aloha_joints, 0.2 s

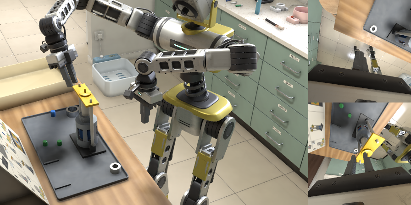R joints 125 49 -122 89 -48 79 105, 462 -221 1128, -7 35 -93, -97 -26 -3, 22. L joints 121 25 -114 104 -65 76 -122, 408 76 1080, 0 1 -100, -21 -98 -1, 0. Torso joints 463. Camera 1332 833 1909, -66 -52 -54, -64 77 4
[2.111, 0.432, -1.985, 1.809, -1.132, 1.325, -2.132, 0.00, 2.190, 0.857, -2.125, 1.555, -0.833, 1.387, 1.838, 0.20, 0.463]

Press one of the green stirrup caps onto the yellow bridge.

[2.111, 0.433, -1.985, 1.808, -1.131, 1.325, -2.133, 0.00, 2.096, 0.795, -2.132, 1.379, -0.882, 1.427, 1.587, 0.20, 0.463]
